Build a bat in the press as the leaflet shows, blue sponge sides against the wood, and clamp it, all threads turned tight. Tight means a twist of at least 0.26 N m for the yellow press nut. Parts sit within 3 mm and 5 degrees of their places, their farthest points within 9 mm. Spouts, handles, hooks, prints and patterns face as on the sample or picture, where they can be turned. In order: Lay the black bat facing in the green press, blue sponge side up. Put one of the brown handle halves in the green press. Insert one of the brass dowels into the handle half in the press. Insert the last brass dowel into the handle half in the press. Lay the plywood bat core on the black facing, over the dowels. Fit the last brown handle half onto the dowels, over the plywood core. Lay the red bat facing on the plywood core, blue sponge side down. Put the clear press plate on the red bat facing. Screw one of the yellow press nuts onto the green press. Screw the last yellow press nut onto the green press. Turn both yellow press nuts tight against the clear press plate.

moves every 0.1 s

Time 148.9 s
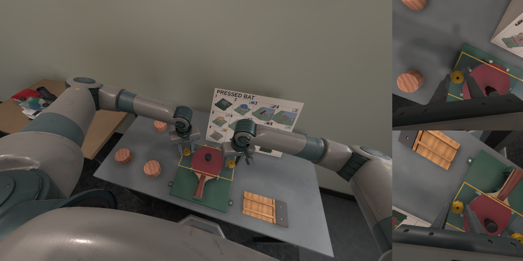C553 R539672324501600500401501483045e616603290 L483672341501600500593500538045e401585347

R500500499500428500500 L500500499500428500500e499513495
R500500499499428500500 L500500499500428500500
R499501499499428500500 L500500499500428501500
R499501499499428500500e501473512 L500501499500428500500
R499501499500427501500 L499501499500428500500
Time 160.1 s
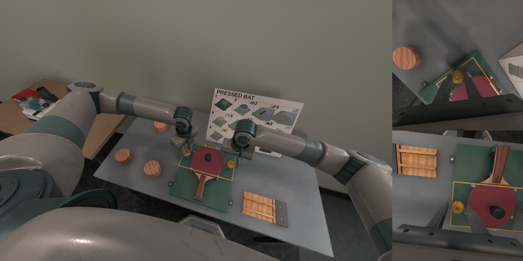C553 R539673324500600499406501534055e615608288 L483672341500600500571500570035e400588346

L500501499500507500500
L500501499500525500496
R500498499 L500501499500544500500
R500492500 L500501499500558500500e506481508
R501482499 L500500499500564500500
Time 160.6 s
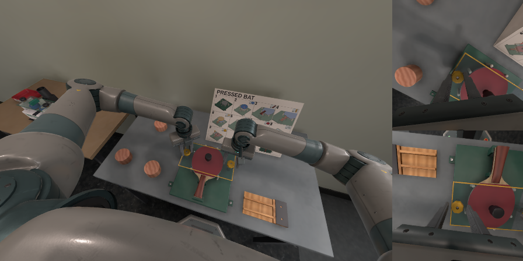C553 R539671324500600499406500534055e615608288 L483672341500600500595500532035e401585347

R502470498 L500500499500566500500
R507462492 L500500499500566500500
R516459482 L500500499500566500500
R527462470 L499500499500558500500
R536469461 L499500499500540500500
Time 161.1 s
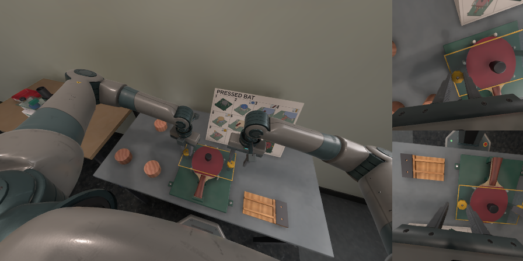C553 R544657318500600500406500534055e620601288 L483672341500600500587500450035e403579350

R538476459 L499500499500522500500
R532485465
R522491475e523487481
R512496486
hold
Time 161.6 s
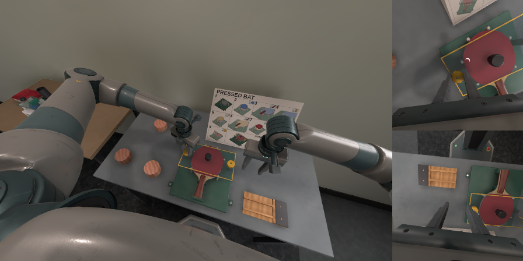C553 R554651308500600500406500534055e632597278 L483672341500600500581500441035e403578350

L499500499
hold
hold
L499500499500502500520
hold
hold
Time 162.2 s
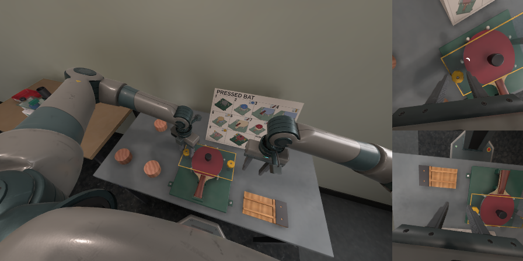C553 R554651307500600499406500534055e632596277 L483672341500600499580500440055e403578350

hold
hold
hold
L500498499
L500492499
L499482499
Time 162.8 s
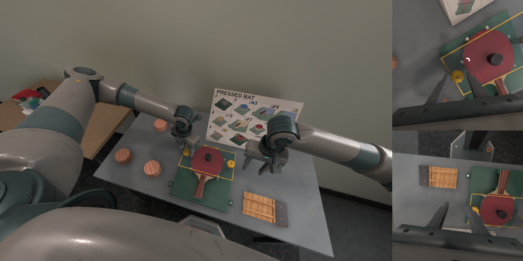C553 R554651307500600499406500534055e632596277 L483671341500600500579500439055e403577350

L497470499
L490462497
L476459494
L460462490
L447469487e447472477
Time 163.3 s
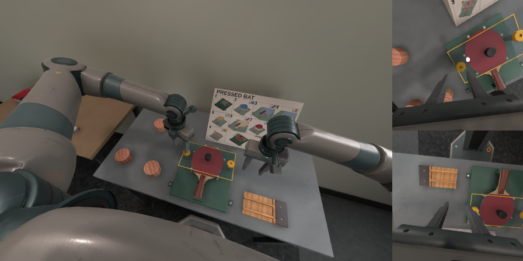C553 R554651307500600499406500534055e632596277 L475656339500600500579500439055e396569348

L445477486500500500500e446477473
L454485489e455484475
L468491492
hold
L492499497
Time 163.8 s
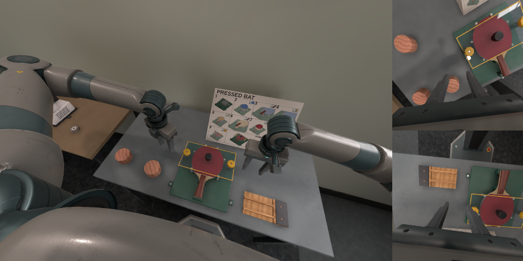C553 R555651308500600499406500534055e633596278 L461651336501600500579499439055e379563340

hold
hold
L500501499
L500501499
hold
hold
L501501499
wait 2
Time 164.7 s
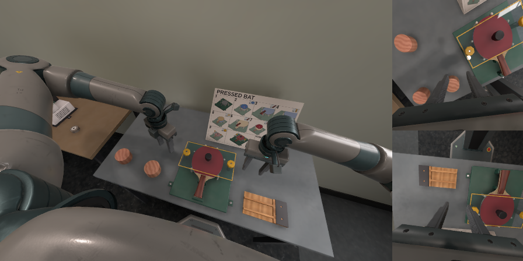C553 R555651308500600499406500534055e632596278 L461651336500600500579500439055e379563339

hold
hold
hold
hold
hold
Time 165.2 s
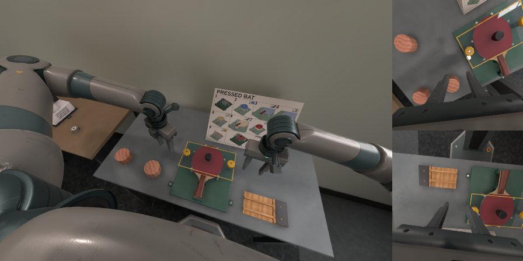C553 R555651308500600499406500534055e633596278 L461651336500600500579500439055e379563339

hold
hold
hold
hold
hold
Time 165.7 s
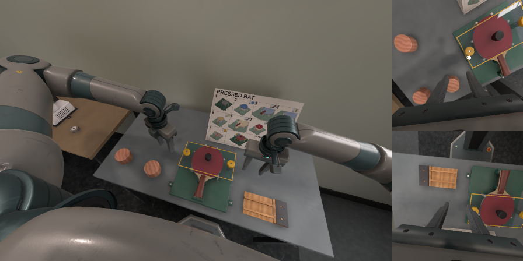C553 R555651308500600499406500534055e632596278 L461651336500600500579500439055e379563339

done
